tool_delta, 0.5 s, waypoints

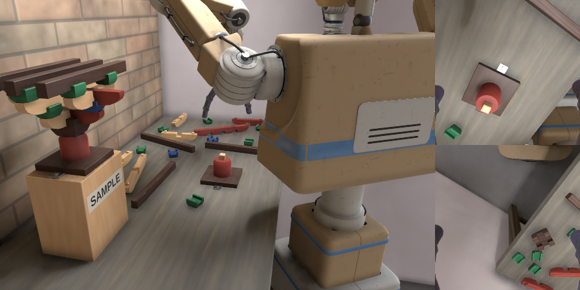R 375 215 1157, 0 100 0, -95 0 -30, 126, tips 0 -74 146, 0 74 147. L 33 304 1043, 0 100 0, 95 0 30, 126, tips 0 75 146, 0 -74 147. Base. Camera 487, 0 37 93, 100 -1 0

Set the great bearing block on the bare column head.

R484513520500499498476t500515499i500485499 L511461507500500490475t500485500i500517501 B500500500
